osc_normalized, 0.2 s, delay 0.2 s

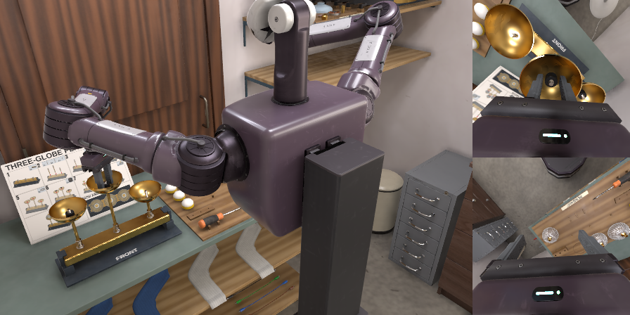R 424 -369 364, -7 -3 -100, 48 88 -6, 110. L 573 305 269, 0 0 -100, -59 81 0, 33. Base. Camera -532 541 933, 72 -49 -49, -58 -82 -4

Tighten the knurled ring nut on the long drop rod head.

[0.000, 0.000, 0.000, 0.000, 0.000, 0.000, -1.00, 0.000, 0.000, 0.000, 0.000, 0.000, 0.000, 0.99, 0.000, 0.000, 0.000]
